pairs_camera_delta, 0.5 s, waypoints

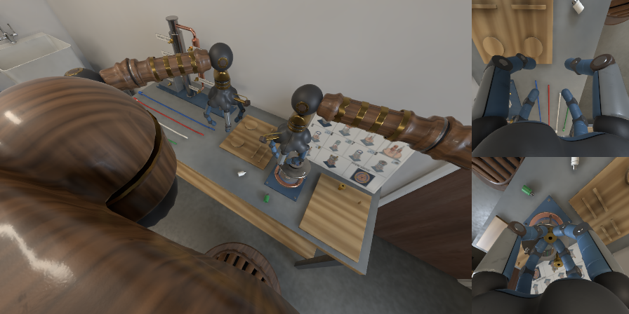R 197 4 707, 0 57 82, 53 -70 49, 23, tips 0 -21 177, 21 0 178, 0 21 177, -21 -1 177. L -49 -169 799, 0 57 82, 21 80 -56, 84, tips 0 52 179, 52 0 179, 0 -52 179, -52 0 179. Camera 1610, 0 -57 -82

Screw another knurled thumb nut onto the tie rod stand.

R: position x=+0 y=+0 z=+0 rotation rx=-0.1 ry=+31.0 rz=+44.7 grip=-15 thumb thumb_x=+0 thumb_y=+7 thumb_z=-4 index index_x=-12 index_y=+0 index_z=-6 middle middle_x=+0 middle_y=-11 middle_z=-6 ring ring_x=+11 ring_y=-2 ring_z=-6 | L: position x=+0 y=+0 z=+0 grip=+1 thumb thumb_x=+0 thumb_y=+0 thumb_z=+0 index index_x=+0 index_y=+0 index_z=+0 middle middle_x=+0 middle_y=-1 middle_z=+0 ring ring_x=+0 ring_y=+0 ring_z=+0
